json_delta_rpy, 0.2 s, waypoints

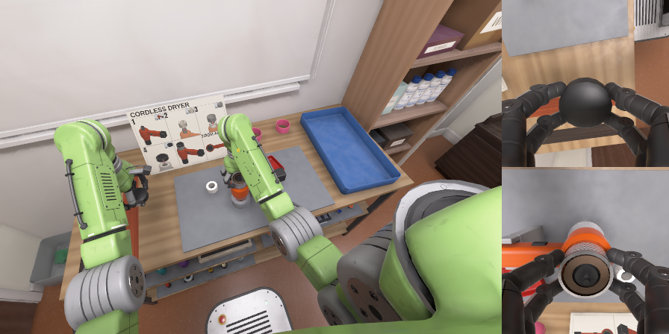R 515 -105 183, 0 0 -100, -5 100 0, 44, tips 18 -30 147, 18 31 147, -18 30 147, -18 -30 147. L 504 226 253, 0 -1 -100, -98 18 0, 40, tips 19 28 145, 18 -28 146, -18 -27 146, -18 28 146. Base. Head -17 53. Camera 104 -21 824, 57 -18 -80, -30 -95 0

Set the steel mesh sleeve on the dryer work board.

{"right": {"position": {"x": -0.1, "y": -0.3, "z": 4.3}, "rotation": {"roll": 0.0, "pitch": 0.0, "yaw": 0.8}, "grip": 0.23, "thumb": {"thumb_x": 0.0, "thumb_y": 3.0, "thumb_z": -1.0}, "index": {"index_x": 0.0, "index_y": -4.4, "index_z": -0.2}, "middle": {"middle_x": 0.0, "middle_y": -4.3, "middle_z": -0.1}, "ring": {"ring_x": 0.0, "ring_y": 3.0, "ring_z": -1.0}}, "left": {"position": {"x": 0.0, "y": 0.1, "z": 0.1}, "rotation": {"roll": 0.1, "pitch": 0.0, "yaw": 0.0}, "grip": 0.20, "thumb": {"thumb_x": -1.2, "thumb_y": -25.0, "thumb_z": -9.9}, "index": {"index_x": 2.0, "index_y": 37.0, "index_z": -16.0}, "middle": {"middle_x": 2.0, "middle_y": 34.0, "middle_z": -14.0}, "ring": {"ring_x": 2.0, "ring_y": -37.0, "ring_z": -16.0}}, "base": {"forward": -0.1, "left": 0.2, "turn_left": 0.0}}
